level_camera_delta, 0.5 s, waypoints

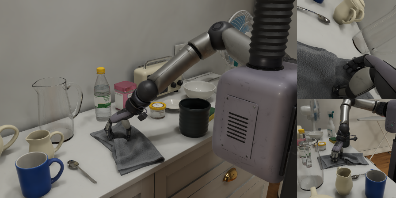R -104 498 872, -2 100 0, -99 -2 14, 44, tips 13 11 104, 18 68 105, 3 68 106, -10 68 103. Camera 516, 0 38 93, 100 0 0

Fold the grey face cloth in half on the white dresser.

R502496503500502500501t500499500i500500500m501500499r500500500
